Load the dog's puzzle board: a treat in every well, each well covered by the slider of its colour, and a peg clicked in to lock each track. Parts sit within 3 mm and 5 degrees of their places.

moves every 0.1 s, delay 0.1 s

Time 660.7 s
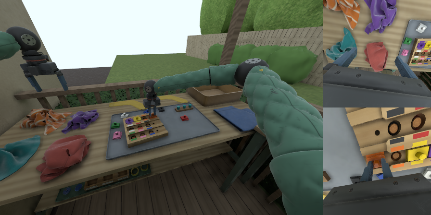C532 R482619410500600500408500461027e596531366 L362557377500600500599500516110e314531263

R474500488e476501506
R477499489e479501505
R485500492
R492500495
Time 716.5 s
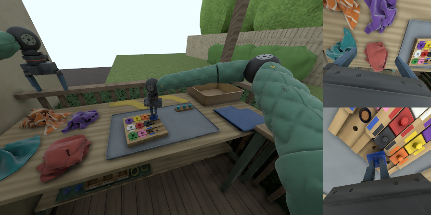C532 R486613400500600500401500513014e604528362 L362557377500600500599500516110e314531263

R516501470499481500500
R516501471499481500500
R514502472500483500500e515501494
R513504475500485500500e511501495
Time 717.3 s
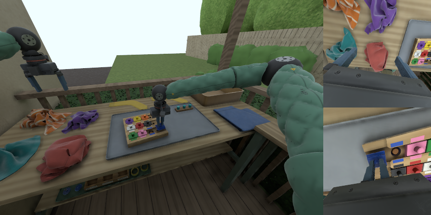C532 R497616377500600500407500462014e618529357 L361557377500600500599500516110e314531264

hold
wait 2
R501503499
R502507499
R502508499
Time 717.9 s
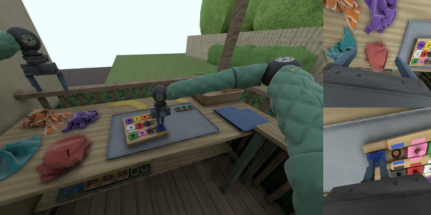C532 R498617377500600500408500462014e618530357 L361557377500600500599500516110e314531264

R501507499
hold
R501502499
hold
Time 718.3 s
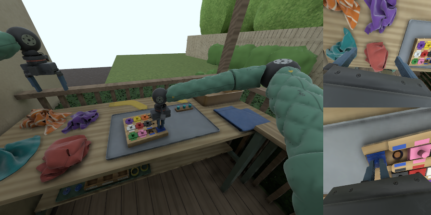C532 R498619377500600500408500462014e618531358 L361557377500600500599500516110e314531263

hold
hold
R496501497500500501513
R489501495
R480500491500500500500
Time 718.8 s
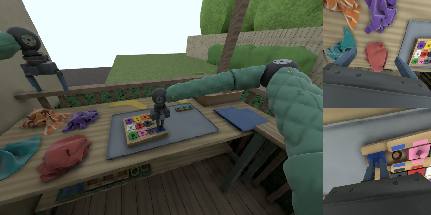C532 R496619376499600500408500462014e617532358 L361557377500600500599500516110e314531264

R474500488
R474500488e474496510
R478500489
R485500492
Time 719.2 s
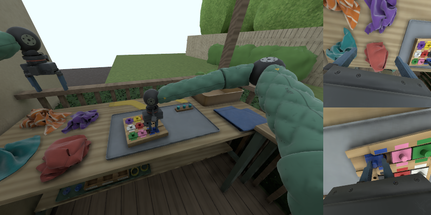C532 R485619372500600500408500462027e608530362 L361557377500600500599500516110e314531263

R492501495
R497501497
hold
R503500500
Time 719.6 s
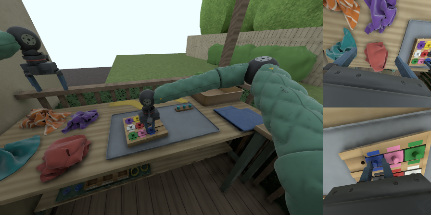C532 R482619370500600500408500462027e603530363 L362557377500600500599500516110e314531264

R505500501
R504501501
R502501500
hold
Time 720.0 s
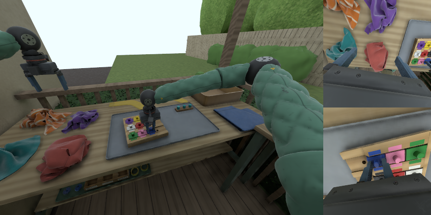C532 R483619371500600500407500462027e604530363 L362557377500600500599500516110e314531264

hold
R501492499
R502484500500500500510
R504484502500498500500
R506488507500496500500
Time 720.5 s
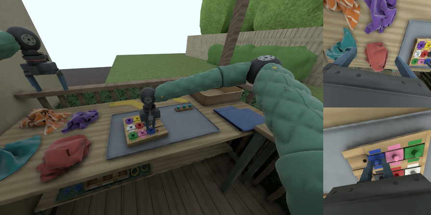C532 R483616371500600500407500462027e605528362 L362557377500600500599500516110e314531263

R512494514500494500500
R518499522500491500500
R524501530500487500500e517506495
R528501537500484500500e518506494
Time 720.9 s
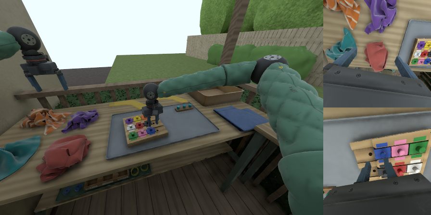C532 R488612377500600500411500453037e609529361 L362557377500600500599500516110e314531264

R531500540500482500500e521509493
R532501541501482500500e518511494
R533500542501482500500e516508494
R533501542500481500500
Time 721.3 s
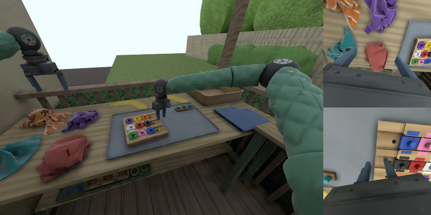C532 R500613394500600500427500432037e618532357 L361557377500600500599500516110e314531263

R533501542500481500500
R533501543501481500500
R532500542501482500500
R533500542500482500500e503508500
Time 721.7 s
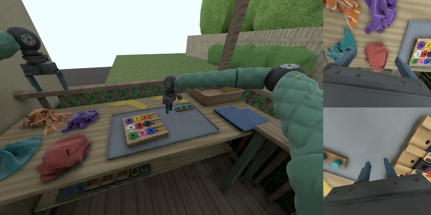C532 R514613413500600500449500414037e624536355 L361557377500600500599500516110e314531263

R532501541500482500500e502506500
R530501538501483500500e499507502
R526505532501485500500e497507503
R520509525501488500500e496509504
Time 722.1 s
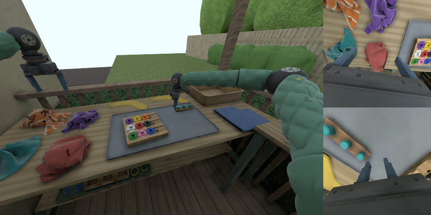C532 R528613432500600499474499403037e626539354 L361557377500600500599500516110e314531263

R514510517501492500500
R509509510501496500500
R504505504
R502502500500499500500
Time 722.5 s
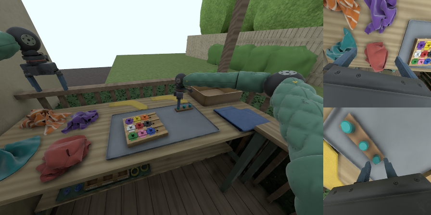C532 R534617440500600500487500401037e626542355 L361557377500600500599500516110e314531263

hold
hold
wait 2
R500500499
R499500499
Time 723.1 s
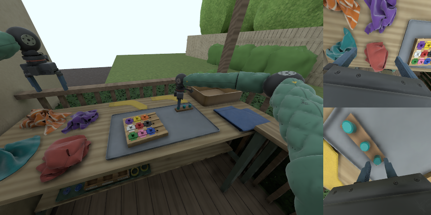C532 R535617441500600500487500401037e626542355 L361557377500600500599500516110e314531263

hold
hold
hold
R501506499
R500511499
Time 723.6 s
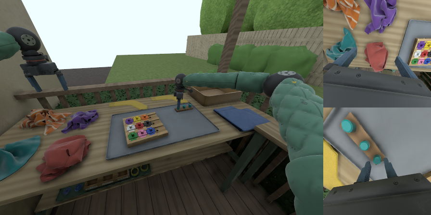C532 R534617441500600500487500401037e626542355 L361557377500600500599500516110e314531263

R500512499
R500510499
hold
hold
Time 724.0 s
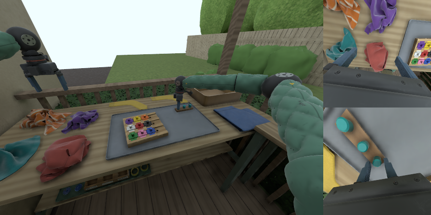C532 R534622440500600500487500401037e625544356 L361557377500600500599500516110e314531263

R501500499500500500463
hold
hold
hold
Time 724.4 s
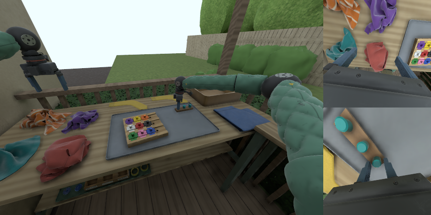C532 R534622440500600500487500401027e625544356 L361557377500600500599500516110e314531263

hold
hold
R501492499
R501484499
R500479499
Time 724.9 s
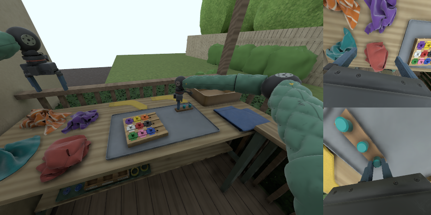C532 R534622440500600500487500401023e625544356 L361557377500600500599500516110e314531263

R498480498
R494486495500499500500
R488495492500497500500e491494504
R479500488500494500500
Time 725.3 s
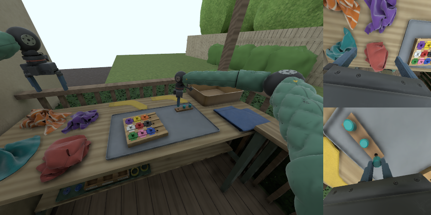C532 R533613440500600500488500401023e625541355 L361557377500600500599500516110e314531263

R471500483500492500500
R464501478500490500500
R460501476500489500500
R456501474500488501500
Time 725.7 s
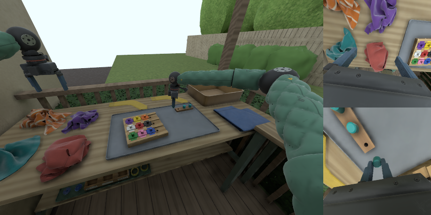C532 R521612433500600500499500400023e620539358 L361557377500600500599500516110e314531263

R456500474500488501500e475498511
R457500474500488500500e473496511
R458500475500488500500e470498512
R458501475500489501500
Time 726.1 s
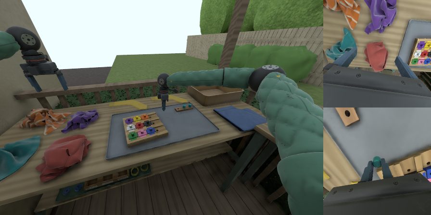C532 R503612423500600500516500401023e610537362 L361557377500600500599500516110e314531263

R460501476500489501500
R468502481500491500500
R475504485500493500500
R484506489500495501500
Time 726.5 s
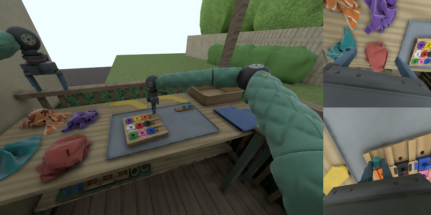C532 R485613413500600500532500405023e600537366 L362557377500600500599500516110e314531263

R491507493500497501500
R496505497
hold
hold
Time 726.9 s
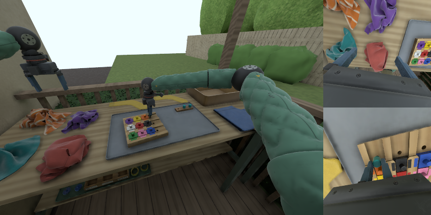C532 R478615409499600500538500408023e596539367 L362557377500600500599500516110e314531263

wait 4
R502501499
hold
hold
hold
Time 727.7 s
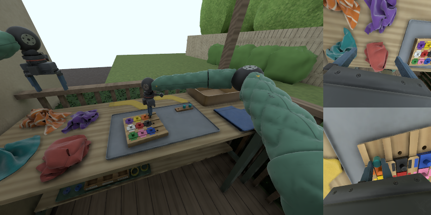C532 R478615409499600500538500408023e596539367 L362557377500600500599500516110e314531263

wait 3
R501502499500500499500
R500503498
R500504498
R501505499
R501505499
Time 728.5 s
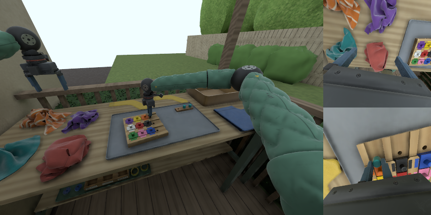C532 R478616409501600500538500408023e595539368 L362557377500600500599500516110e314531263

R501504499
R501503499
hold
hold
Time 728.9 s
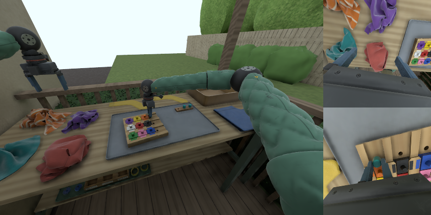C532 R478618409500600500538500408023e595540368 L362557377500600500599500516110e314531263

R501506500
R501511500e495504502
R501513499
R501514499
R502515500
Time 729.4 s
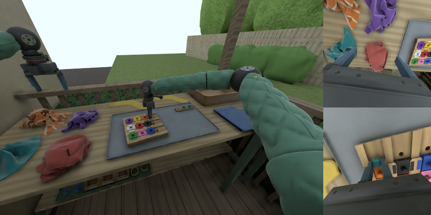C532 R478619409501600500538500408023e595540368 L362557377500600500599500516110e314531264

hold
hold
R501507499
R501504499
R501501499
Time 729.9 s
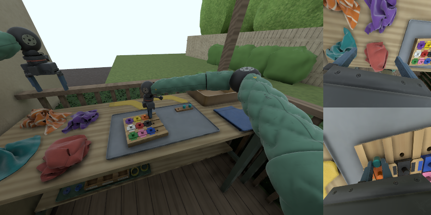C532 R478620409501600500538500408023e595541369 L362557377500600500599500516110e314531264

R501499499
hold
hold
hold
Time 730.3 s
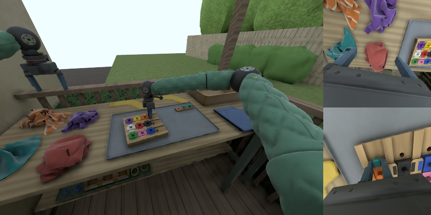C532 R478620409501600500538500408023e595540368 L362557377500600500599500516110e314531263

hold
R501499499500500501510
R501499499500500501507
R501499499500500500500
hold
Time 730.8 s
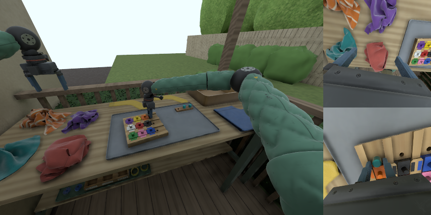C532 R478620409500600500538500408033e595541368 L362557377500600500599500516110e314531263

hold
hold
hold
hold
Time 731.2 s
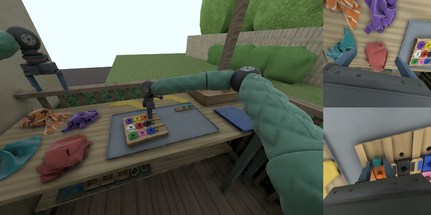C532 R478620408500600500538500408032e595540368 L362557377500600500599500516110e314531263

hold
hold
R501491500
R502482500500500500507
R505482501
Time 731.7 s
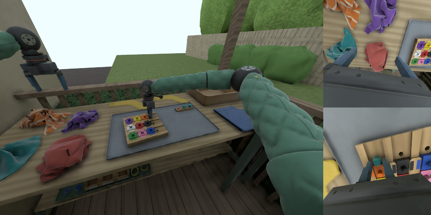C532 R478618409500600500538500408030e595540368 L362557377500600500599500516110e314531263

R510488503
R519494509
R528498513
R538500518e522501493
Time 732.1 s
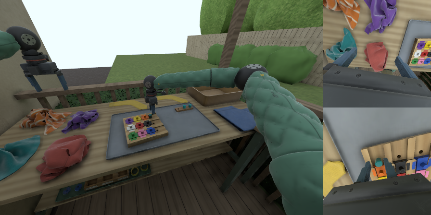C532 R484612412500600500538500408037e599538366 L362557377500600500599500516110e315531263

R544500522e525500491
R547500523
R549501524
R550500524
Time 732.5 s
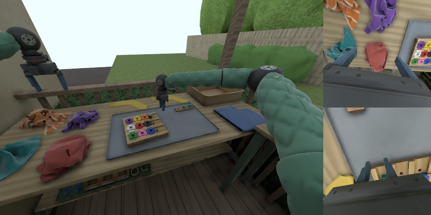C532 R503613421500600500538500408037e611538362 L362557377500600500599500516110e314531263

R551500525
R549500524e520502490
R549500525
R549500524
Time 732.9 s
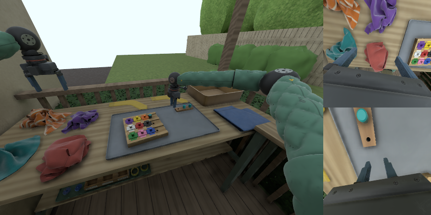C532 R524612433500600500538500408037e622540357 L361557377500600500599500516110e314531263

R547502522
R541505520
R532508515
R522510510
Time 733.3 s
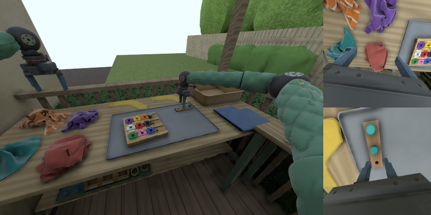C532 R543614442500600500538500408037e630543353 L361557377500600500599500516110e314531263

R513509506e499503501
R506506502
hold
hold
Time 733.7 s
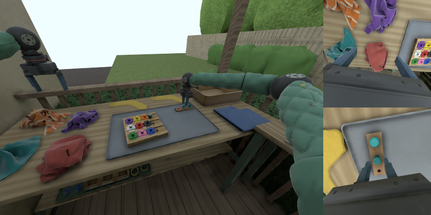C532 R548616445500600500538500408037e632544352 L361557377500600500599500516110e314531263

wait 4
R500500499
hold
hold
hold
R499506499
R499511498
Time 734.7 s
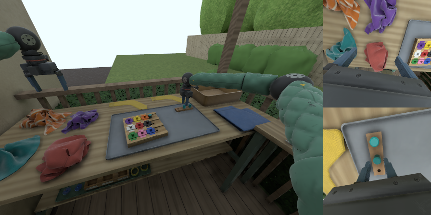C532 R548616445500600500538500408037e632544352 L361557377500600500599500516110e314531263

R500513498
R501511499
R500506499
R500502499
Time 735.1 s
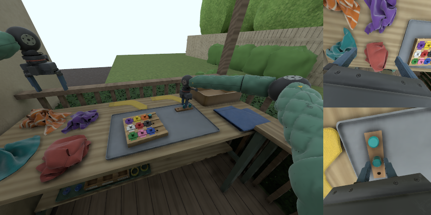C532 R547621444500600500538500408037e631546352 L361557377500600500599500516110e314531263

R500500499500500501463
hold
hold
hold
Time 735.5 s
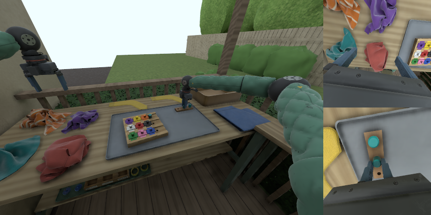C532 R547622444500600500538500408024e632546352 L361557377500600500599500516110e314531263

hold
hold
R501492499
R501482499
R500478499
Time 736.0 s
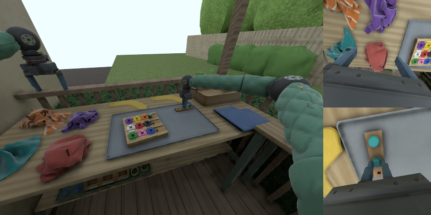C532 R547620444500600500538500408023e632546352 L361557377500600500599500516110e314531263

R499480497
R493488493
R487496488e494495503
R479500481
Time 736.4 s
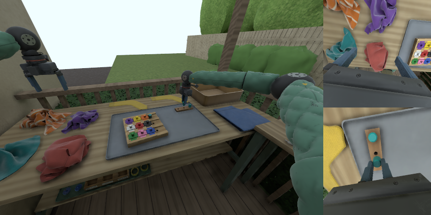C532 R546612443500600500538500408023e632543352 L361557377500600500599500516110e314531263

R472500474
R465500469
R461500466
R460501465e484495509
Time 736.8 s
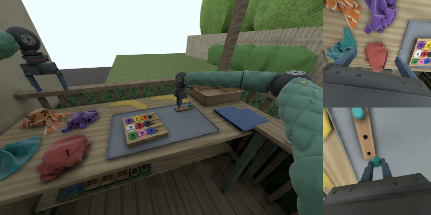C532 R531612431500600500538500408023e630541352 L361557377500600500599500516110e314531263

R461501465
R460500465
R460501464
R461500465e478497511
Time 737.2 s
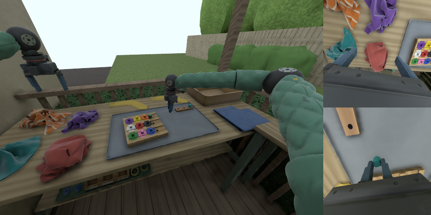C532 R513612416500600500538500408023e624539356 L361557377500600500599500516110e314531263

R460500465e474495512
R462500466e473496512
R463501467500500500500e475497511
R468502472e477499510
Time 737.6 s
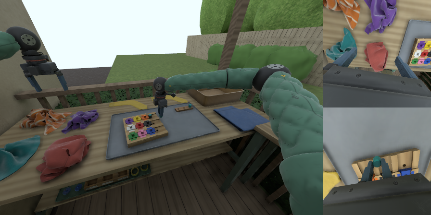C532 R496612401500600500538500408023e615537360 L361557377500600500599500516110e314531263

R476504478e481501508
R484507484
R491508490
R497505496
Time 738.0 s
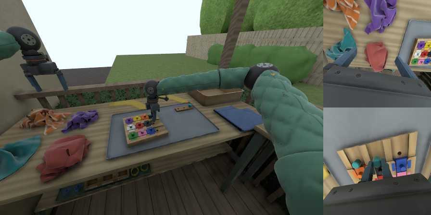C532 R486614393500600500538500408023e607536363 L362557377500600500599500516110e314531263

R500502498
hold
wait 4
R502501500
hold
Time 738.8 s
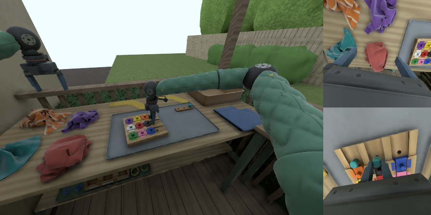C532 R485615392500600500538500408023e606537364 L362557377500600500599500516110e314531263

hold
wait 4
R501501499
R500503499
R500505499
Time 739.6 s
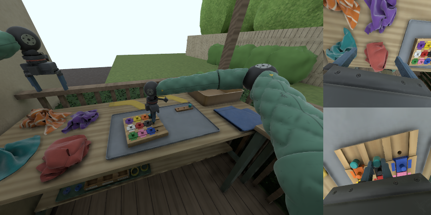C532 R485616392500600500538500408023e606537364 L362557377500600500599500516110e314531263

R501505499
R501505499
R501504499
R501503499
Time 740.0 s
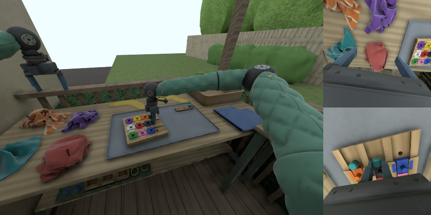C532 R485618392500600500538500408023e606538364 L362557377500600500599500516110e314531263

hold
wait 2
R501505500
R501510500
R501513499
